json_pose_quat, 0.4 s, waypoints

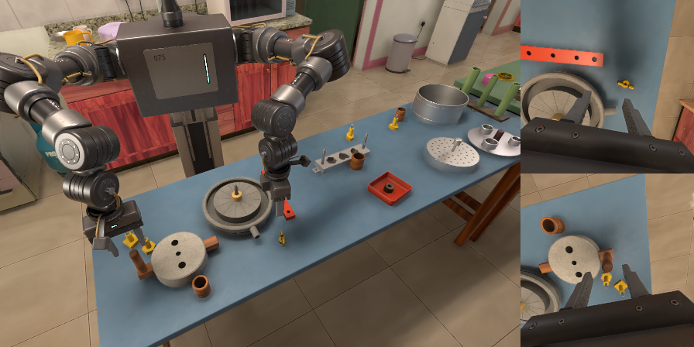R 630 -210 161, 0 1 -100, 21 -98 -1, 53. L 570 190 120, 0 0 -100, 100 -6 0, 56. Base. Camera 1101 12 762, -71 17 -68, 26 97 -2
{"right": {"position": [0.630, -0.210, 0.161], "rotation": [0.004, -0.995, -0.104, -0.001], "gripper": 0.053}, "left": {"position": [0.570, 0.190, 0.120], "rotation": [0.002, -0.727, -0.686, -0.001], "gripper": 0.056}, "base": [0.000, 0.000, 0.000]}

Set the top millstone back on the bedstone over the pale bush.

{"right": {"position": [0.630, -0.209, 0.156], "rotation": [0.003, -0.995, -0.104, -0.002]}, "left": {"position": [0.586, 0.027, 0.122], "rotation": [0.002, -0.659, -0.752, 0.002]}}
